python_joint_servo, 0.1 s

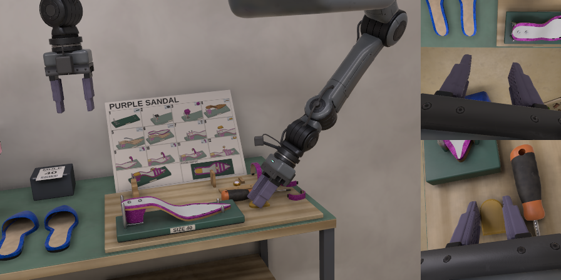R joints 15 58 -83 99 2 -9 -144, 295 -192 31, 37 53 -77, 82 -57 0, 35. L joints 104 30 -117 96 -68 9 -70, 509 175 335, 1 -1 -100, -71 -71 0, 56. Torso joints 665. Base. Camera -415 716 504, 67 -70 -25, -74 -67 -7
right.servo_j([0.260, 1.006, -1.443, 1.728, 0.030, -0.158, -2.507])
right.gripper.move(0.035)
left.servo_j([1.806, 0.524, -2.039, 1.681, -1.195, 0.161, -1.217])
left.gripper.move(0.056)
torso.move(0.665)
base.move(0.000, 0.000, 0.000)

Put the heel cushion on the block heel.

right.gripper.move(0.028)
